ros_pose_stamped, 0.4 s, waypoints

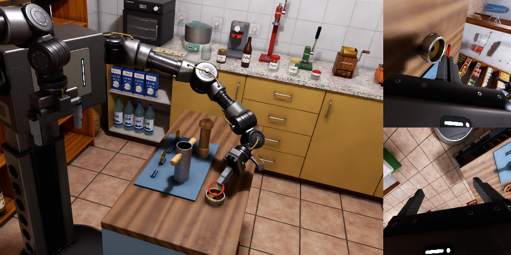R 346 -173 341, 0 0 -100, 0 100 0, 110. L 631 260 68, -7 -86 -50, -4 -50 87, 3. Camera 1050 -616 825, -47 73 -49, 80 59 9
right_pose: {position: {x: 0.3458, y: -0.1735, z: 0.3412}, orientation: {x: 0.000, y: 1.000, z: 0.001, w: 0.001}}
right_gripper: {position: 0.1100}
left_pose: {position: {x: 0.6311, y: 0.2598, z: 0.0675}, orientation: {x: 0.866, y: -0.035, z: -0.019, w: 0.499}}
left_gripper: {position: 0.0034}

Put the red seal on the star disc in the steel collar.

right_pose: {position: {x: 0.3457, y: -0.1732, z: 0.3413}, orientation: {x: 0.001, y: 1.000, z: 0.001, w: 0.001}}
left_pose: {position: {x: 0.6310, y: 0.2587, z: 0.0653}, orientation: {x: 0.865, y: -0.035, z: -0.020, w: 0.499}}
left_gripper: {position: 0.0003}
